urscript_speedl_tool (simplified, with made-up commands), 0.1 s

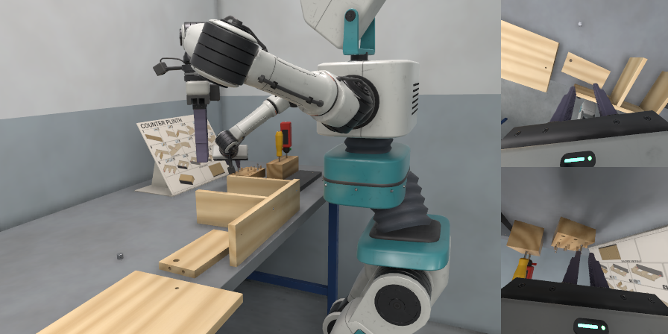R -74 343 1620, 6 50 87, -100 0 7, 20. L -114 171 926, 0 100 0, -6 0 100, 44. Base. Camera 420, -1 21 98, 100 3 0

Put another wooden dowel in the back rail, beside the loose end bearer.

right: speedl(in_tool([0.037, 0.002, 0.021, 0.00, 0.00, 0.00]), a=5)
right: rq_move(215)
left: speedl(in_tool([0.000, 0.000, 0.000, 0.00, 0.00, 0.00]), a=5)
left: rq_move(168)
set_base([0.000, 0.000, 0.00])
